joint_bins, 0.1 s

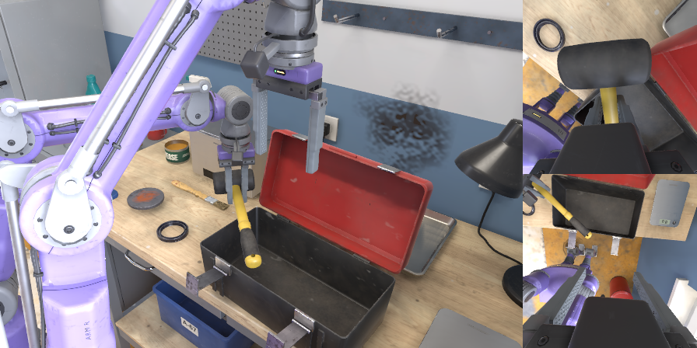R joints 29 2 32 3 84 -29, 274 -310 475, 0 0 -100, 0 -100 0, 80. L joints -26 16 86 -3 84 76, 455 -49 194, 0 0 -100, 76 -65 0, 23. Torso joints 302. Camera -179 -621 767, 68 53 -51, 62 -79 0

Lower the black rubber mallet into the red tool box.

128 128 128 128 128 128 255 123 130 129 128 128 147 0 128
